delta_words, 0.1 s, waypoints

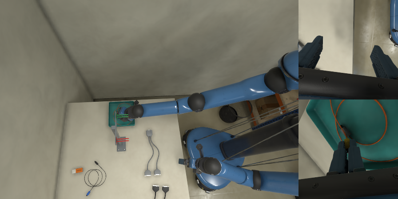R -129 1079 358, -56 82 14, 76 57 -30, 9. L 294 1040 70, -22 97 13, 97 23 -11, 94. Camera 1117, 6 91 41, 100 -6 0

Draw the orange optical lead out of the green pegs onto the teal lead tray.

R right 0 tipaway 0 open 19 L right 0 tipright 1
